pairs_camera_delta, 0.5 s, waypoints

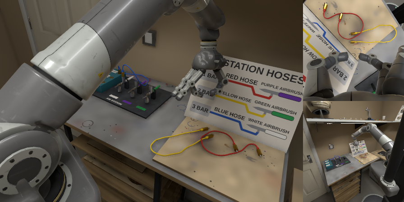R 213 -21 844, 3 96 28, -97 9 -23, 27, tips 0 -26 158, 30 125 157, 0 24 160, -30 122 159. Camera 1498, 3 -84 -55

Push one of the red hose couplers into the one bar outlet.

position x=+98 y=+131 z=-43 rotation rx=+5.3 ry=+1.2 rz=+2.5 grip=+1 thumb thumb_x=+0 thumb_y=+0 thumb_z=+0 middle middle_x=+0 middle_y=+0 middle_z=+0 ring ring_x=+0 ring_y=+3 ring_z=-3
